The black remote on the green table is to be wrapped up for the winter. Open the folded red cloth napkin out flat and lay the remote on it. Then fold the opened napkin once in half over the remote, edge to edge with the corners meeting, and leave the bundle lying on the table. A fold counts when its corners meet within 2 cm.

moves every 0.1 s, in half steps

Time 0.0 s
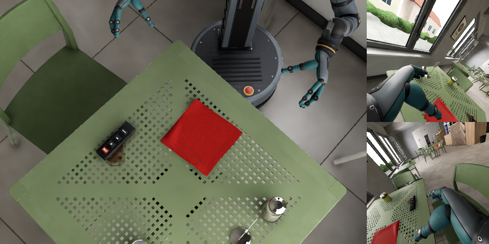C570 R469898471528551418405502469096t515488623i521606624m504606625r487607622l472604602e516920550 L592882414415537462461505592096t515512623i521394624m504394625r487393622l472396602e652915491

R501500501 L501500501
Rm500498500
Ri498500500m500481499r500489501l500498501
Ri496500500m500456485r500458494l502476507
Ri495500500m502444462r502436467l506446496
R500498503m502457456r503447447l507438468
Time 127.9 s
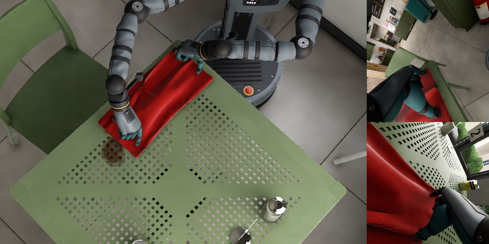C570 R462944399469594490568515429073t515487623i515606623m507544574r491540566l478539560e472889482 L514946465479596480572501431068t516508623i516394624m507456574r491459566l479461560e605898456

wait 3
Ri501500500
hold
hold
Ri500499500
Ri500498500
Ri500497500
Ri500497501
Ri501495502
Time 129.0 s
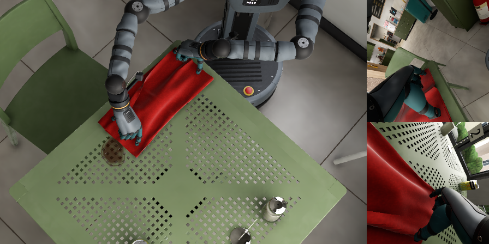C570 R462944398469594490568515429072t515487623i515605623m507544574r491540566l478539560e472889482 L514946465479596480572501431068t516508623i516394624m507456574r491459566l479461560e605898456

Ri501494502
Ri501493502
Ri501493502
Ri501493502
Ri501493502
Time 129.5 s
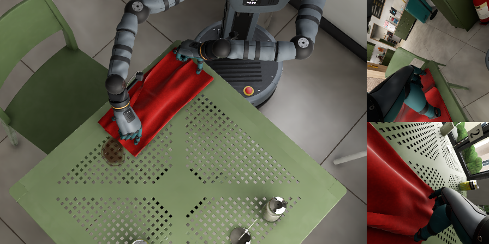C570 R462944398469594490568515429069t515487623i515599625m507544574r491540566l478539560e472889482 L514946465479596480572501431068t516508623i516394624m507456574r491459566l479461560e605898456

Lt502500500
R500502503i501494501
hold
hold
Ri501497501
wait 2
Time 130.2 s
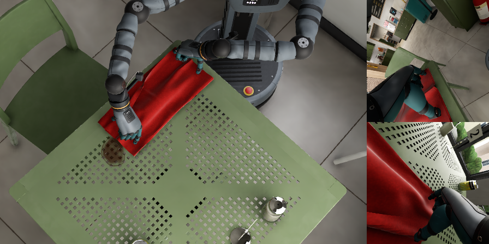C570 R462944398469594490568515429068t515487623i515595626m507544574r491540566l478539560e472889482 L514946465479596480572501431068t516508623i516394624m507456574r491459566l479461560e605898456

hold
Ri501498500 Lt501500500
hold
Ri501499500
hold
hold
hold
R501502504
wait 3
Ri501498501
hold
hold
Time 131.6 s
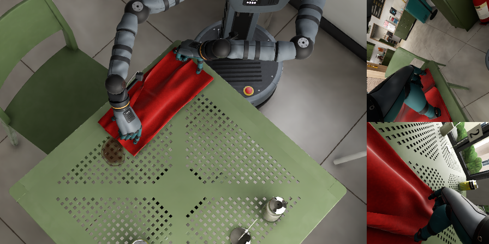C570 R462944398469594490568515428068t515487623i515596626m507544574r491540566l478539560e472889482 L514946465479596480572501431068t516508623i516394624m507456574r491459566l479461560e605898456

Lt500501500
hold
Ri501499500
Ri501500500 Lt501500500
Ri501501500
hold
hold
Ri501502499
hold
Ri501503499
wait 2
Ri501501500
hold
R503502503i501500500
hold
Ri501499500
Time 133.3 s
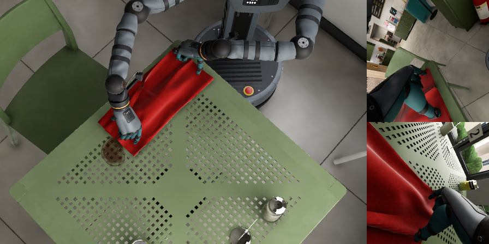C570 R462944398469594490568515428069t515487623i515597625m507544574r491540566l478539560e472889482 L514946465479596480572501431068t516508623i516394624m507456574r491459566l479461560e605898456

Lt502500500
Ri501499501
Ri501498501
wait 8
Ri501499500
hold
hold
hold
hold
hold
Ri501498501
hold
